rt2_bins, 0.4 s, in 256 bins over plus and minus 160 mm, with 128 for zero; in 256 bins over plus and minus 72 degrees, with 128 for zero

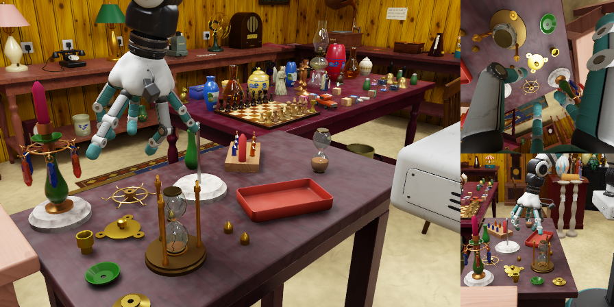R 566 347 211, 20 14 -97, 95 22 23, 65, tips 0 -40 146, 113 -36 129, 24 33 146, -24 33 146, -113 -36 129. Camera -24 628 433, 71 -60 -37, -65 -76 0

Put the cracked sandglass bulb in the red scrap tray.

0 62 106 131 143 115 120 150 128 128 128 128 128 128 128 128 128 128 128 128 128 128 128
